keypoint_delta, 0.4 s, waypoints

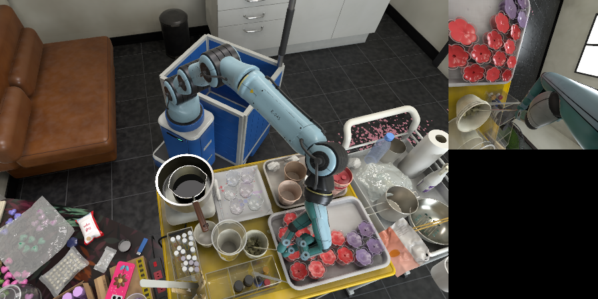R 161 752 197, -71 59 -39, 68 41 -61, 0, tips 19 46 147, 20 59 149, 7 54 74, -12 51 67, -26 50 61. Camera 1784, 0 83 56, 100 0 0

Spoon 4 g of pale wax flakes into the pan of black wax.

R510506509502495488503497491t505518493i502489496m500499501r500500500l500500500
